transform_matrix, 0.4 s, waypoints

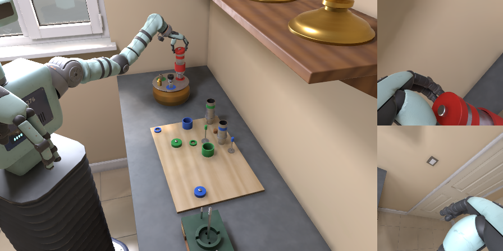R 497 -261 632, 0 0 -100, 100 0 0, 81, tips 13 -10 103, 18 89 104, 3 90 105. L 193 862 285, 5 18 -98, -76 -63 -15, 48, tips 13 -6 104, 20 -67 105, 5 -66 105. Base. Camera 841 -446 920, -33 71 -62, 91 42 0
right matrix: 0.001 1.000 0.002 0.497 1.000 -0.001 -0.002 -0.261 -0.002 0.002 -1.000 0.632; gripper: 0.081; thumb: 0.013 -0.010 0.103; index: 0.018 0.089 0.104; middle: 0.003 0.090 0.105
left matrix: 0.647 -0.761 0.047 0.193 -0.755 -0.631 0.178 0.862 -0.106 -0.150 -0.983 0.285; gripper: 0.048; thumb: 0.013 -0.006 0.104; index: 0.020 -0.067 0.105; middle: 0.005 -0.066 0.105
base: 0.000 0.000 0.000

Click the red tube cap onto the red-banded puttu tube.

right matrix: 0.001 1.000 0.002 0.496 1.000 -0.001 0.000 -0.261 0.000 0.002 -1.000 0.632
left matrix: 0.645 -0.764 0.009 0.193 -0.764 -0.644 0.039 0.862 -0.024 -0.031 -0.999 0.278; gripper: 0.034; thumb: 0.014 -0.020 0.104; index: 0.019 -0.060 0.104; middle: 0.005 -0.059 0.103
